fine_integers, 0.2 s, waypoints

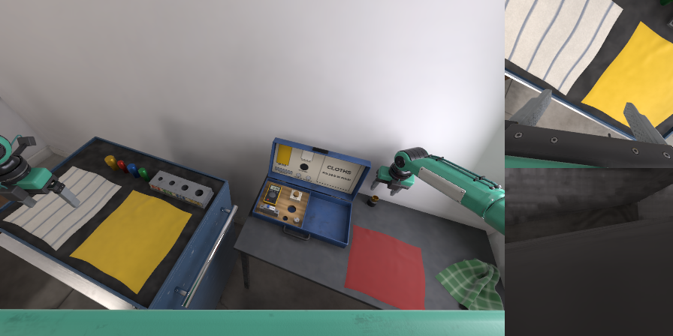R 636 -529 104, 11 -5 -99, -37 -93 1, 64. L 441 544 322, 0 0 -100, 0 -100 0, 110. Base. Head 0 49. Camera 133 0 828, 65 0 -76, 0 -100 0
63561,-52928,10416,30483,-5770,1820,6358,44096,54366,32203,31409,11,-36,11000,0,0,0,16,8602

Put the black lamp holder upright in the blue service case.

63504,-52794,8517,30454,-5770,1903,6358,44076,54388,32204,31411,9,-20,11000,-1,-2,-1,38,8587
